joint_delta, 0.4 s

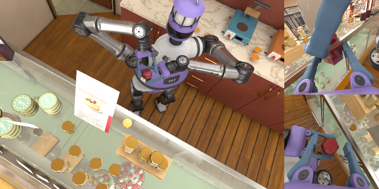R joints 36 134 38 130 -37 80 50, 233 -238 1384, 64 3 -77, 6 -100 1, 75. L joints 116 2 -83 121 -153 35 -87, 231 -240 1333, 11 -99 -10, -99 -11 0, 55. Torso joints 299. Camera 663 -476 2248, -34 19 -92, 27 96 10

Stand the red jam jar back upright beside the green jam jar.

R500500500500500500500459 L500500500500500500500490
